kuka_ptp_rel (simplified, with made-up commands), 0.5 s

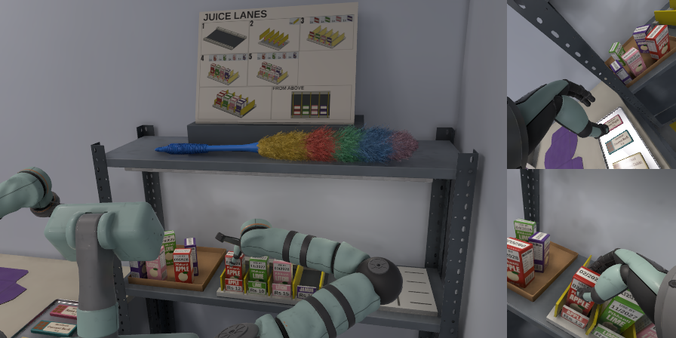R joints 93 94 -57 131 83 -68 115, 547 -205 87, 27 44 -85, 95 -26 17, 29, tips 14 18 104, 17 60 105, 3 59 105. L joints 122 85 -60 116 130 -109 89, 492 208 188, 0 0 -100, -99 13 0, 48, tips 12 -9 104, 17 -70 105, 4 -70 105. Torso joints 124. Base. Camera -478 -273 648, 96 1 -29, -1 -100 -4

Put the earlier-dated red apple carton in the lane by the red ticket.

R: PTP_REL {A1 -1.08, A2 0.28, A3 -0.12, A4 -0.39, A5 -0.57, A6 2.31, A7 -3.59}
R: GRIP(13.9)
R: SET_thumb({thumb_x -0.9, thumb_y -2.1, thumb_z 1.1})
R: SET_index({index_x -0.3, index_y 1.4, index_z -0.2})
R: SET_middle({middle_x 0.3, middle_y 1.4, middle_z 1.1})
L: GRIP(47.8)
